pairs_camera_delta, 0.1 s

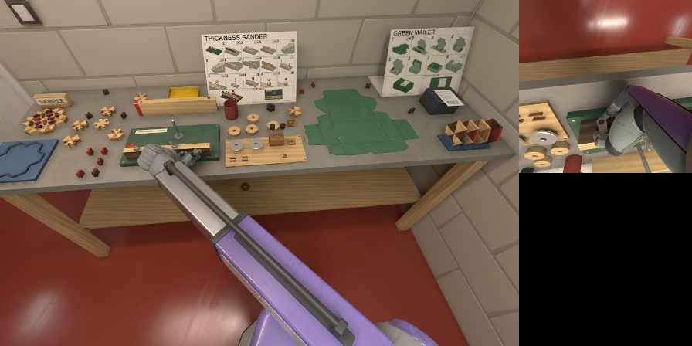R -236 -66 909, 52 -48 70, -41 58 71, 11, tips 15 26 122, 15 67 123, 6 36 87, -9 31 78, -18 32 70. Base. Camera 729, 0 -61 -80

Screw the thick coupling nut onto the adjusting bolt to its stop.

position x=+0 y=+0 z=+1 grip=-2 thumb thumb_x=+0 thumb_y=+4 thumb_z=+0 index index_x=+0 index_y=-2 index_z=+0 middle middle_x=+0 middle_y=+0 middle_z=+0 ring ring_x=+0 ring_y=+1 ring_z=-1 little little_x=+1 little_y=+0 little_z=+0 | base forward=+0 left=+0 turn_left=+0.0
